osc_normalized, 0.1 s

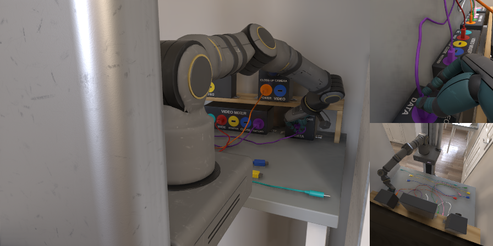R 680 -103 47, 64 -6 -76, 2 100 -7, 1, tips 13 29 105, 14 48 106, 6 38 54. Base. Camera -355 -246 363, 84 46 -28, 47 -88 -3

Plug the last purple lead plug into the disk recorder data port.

[-0.006, -0.004, 0.003, 0.000, 0.000, 0.000, 0.85, -0.006, -0.025, 0.006, -0.005, 0.031, 0.000, 0.000, -0.006, 0.020, 0.000, 0.000, 0.000]
